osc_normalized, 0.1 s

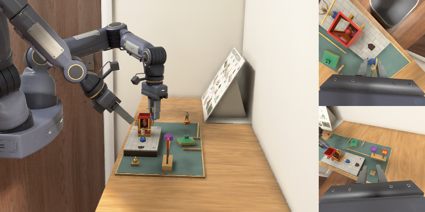R 461 -215 165, 64 29 -71, 42 -91 0, 26. L 517 119 80, 0 0 -100, -60 80 0, 25. Base. Camera 627 -1510 550, -5 96 -26, 100 6 1

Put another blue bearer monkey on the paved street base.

[0.000, 0.000, 0.000, 0.000, 0.000, 0.000, 0.53, -0.018, -0.017, -0.002, 0.000, 0.000, -0.117, 0.59, 0.000, 0.000, 0.000]
